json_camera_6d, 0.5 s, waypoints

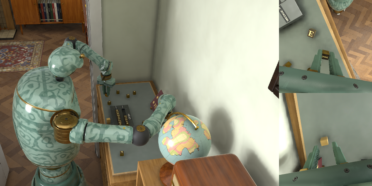R 130 215 1488, -6 81 58, -91 20 -37, 35. L -222 0 1778, -5 82 57, -90 -29 33, 19. Base. Camera 1941, 5 -82 -58
{"right": {"position": [0.130, 0.215, 1.488], "rotation": [0.420, 0.544, -0.726, -0.906, 0.203, -0.372], "gripper": 0.035}, "left": {"position": [-0.222, 0.000, 1.778], "rotation": [-0.439, 0.495, -0.749, -0.897, -0.293, 0.332], "gripper": 0.019}, "base": [0.000, 0.000, 0.000]}

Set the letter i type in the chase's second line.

{"right": {"position": [0.130, 0.216, 1.487], "rotation": [0.420, 0.545, -0.726, -0.906, 0.203, -0.372], "gripper": 0.035}, "left": {"position": [-0.191, 0.014, 1.727], "rotation": [-0.873, 0.240, -0.424, -0.484, -0.523, 0.701], "gripper": 0.008}, "base": [0.000, 0.000, 0.000]}
